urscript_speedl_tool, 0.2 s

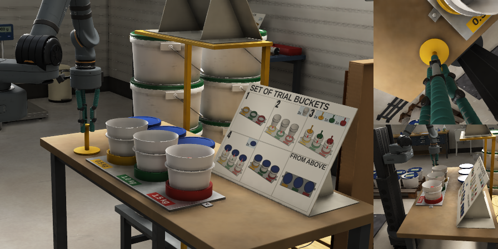R -319 522 1989, 0 100 0, 45 0 -89, 20. Base. Camera 606, 1 25 97, 100 -2 0

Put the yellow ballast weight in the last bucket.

speedl(in_tool([0.000, 0.001, -0.091, 0.00, 0.00, 0.00]), a=5)
rq_move(255)
set_base([0.000, 0.000, 0.00])
